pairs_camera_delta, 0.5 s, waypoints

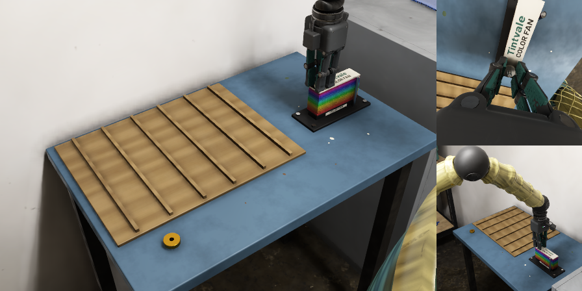R 233 -151 1125, 4 77 63, 55 51 -66, 20. Base. Camera 1500, -3 -77 -64

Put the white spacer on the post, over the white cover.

position x=+0 y=+1 z=+0 rotation rx=-0.1 ry=+0.4 rz=+0.3 grip=+11 | base forward=+0 left=+0 turn_left=+0.0
